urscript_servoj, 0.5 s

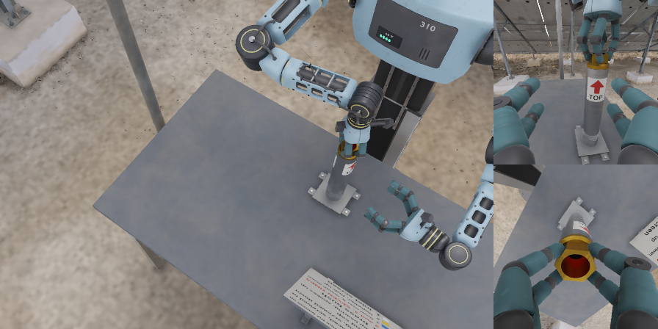R joints 71 20 -89 118 71 -94 58, 315 2 331, 0 0 -100, 78 62 0, 26, tips 19 -21 130, 19 21 130, -19 19 130, -19 -21 130. L joints 7 26 -7 74 115 -98 -11, 394 152 304, -13 -99 0, -99 13 0, 85, tips 18 50 131, 19 -51 131, -19 -51 131, -19 50 131. Torso joints 942. Base. Camera 975 172 1477, -35 -29 -89, -59 81 -3
servoj([1.2305, 0.3475, -1.5487, 2.0537, 1.2438, -1.6376, 1.0188]) # right
rq_move(196) # right
set_thumb([0.019, -0.021, 0.130]) # right
set_index([0.019, 0.021, 0.130]) # right
set_middle([-0.019, 0.019, 0.130]) # right
set_ring([-0.019, -0.021, 0.130]) # right
servoj([0.1171, 0.4521, -0.1241, 1.2858, 2.0121, -1.7155, -0.1979]) # left
rq_move(61) # left
set_thumb([0.018, 0.050, 0.131]) # left
set_index([0.019, -0.051, 0.131]) # left
set_middle([-0.019, -0.051, 0.131]) # left
set_ring([-0.019, 0.050, 0.131]) # left
set_torso([0.942])
set_base([0.000, 0.000, 0.0000])

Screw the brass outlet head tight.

servoj([1.1077, 0.3342, -1.4516, 2.0524, 1.1624, -1.7362, 2.1308]) # right
rq_move(229) # right
set_thumb([0.018, -0.012, 0.127]) # right
set_index([0.019, 0.003, 0.124]) # right
set_middle([-0.019, 0.004, 0.124]) # right
set_ring([-0.019, -0.005, 0.124]) # right
servoj([0.1182, 0.4518, -0.1246, 1.2810, 2.0119, -1.7170, -0.2014]) # left
set_middle([-0.019, -0.051, 0.132]) # left
set_ring([-0.019, 0.051, 0.131]) # left
set_torso([0.943])
set_base([0.000, 0.000, 0.0003])
